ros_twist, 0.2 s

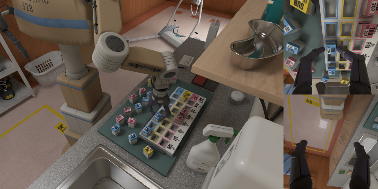R 284 -12 1274, 0 0 -100, 0 100 0, 126, tips 0 -74 146, 0 74 147. L 137 545 976, 0 0 -100, 23 97 0, 31, tips 0 25 146, 0 -23 147. Base. Camera 671 660 1640, -67 -25 -70, -35 94 1

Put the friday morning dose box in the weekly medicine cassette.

right_twist: {linear: {x: 0.000, y: -0.002, z: 0.000}, angular: {x: 0.00, y: 0.00, z: 0.00}}
right_gripper: {position: 0.126}
right_thumb: {thumb_x: 0.000, thumb_y: 0.000, thumb_z: 0.000}
right_index: {index_x: 0.000, index_y: 0.000, index_z: 0.000}
left_twist: {linear: {x: 0.003, y: -0.007, z: 0.067}, angular: {x: 0.00, y: 0.01, z: -0.09}}
left_gripper: {position: 0.035}
left_thumb: {thumb_x: 0.000, thumb_y: -0.007, thumb_z: 0.000}
left_index: {index_x: 0.000, index_y: 0.004, index_z: -0.005}
cmd_vel: {linear: {x: 0.000, y: 0.000}, angular: {z: 0.00}}
